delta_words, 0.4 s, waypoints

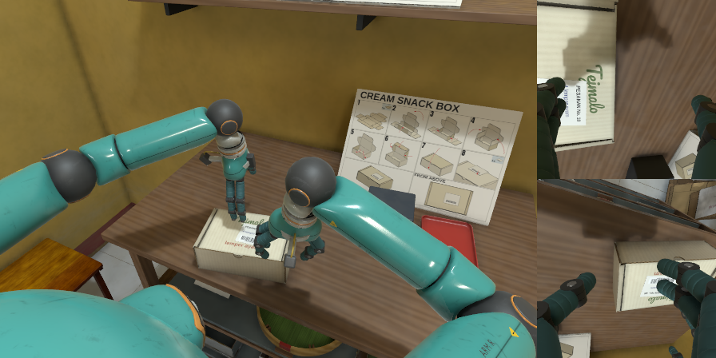R 13 522 466, -15 94 30, -98 -19 10, 60, tips 0 -39 146, 12 38 147, -12 38 147. L -78 534 671, 9 97 22, 22 -23 95, 126, tips 0 75 146, 12 -68 149, -12 -70 148. Base. Camera 676, -2 59 80, 100 4 0

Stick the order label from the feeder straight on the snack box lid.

R right 69 up 37 near 9 tipnear 2 ccw 1t500500500i500500500m500500500 L left 85 up 35 near 25 tipnear 2 cw 1 tipright 4t500500500i500494498m500496499 B500500500
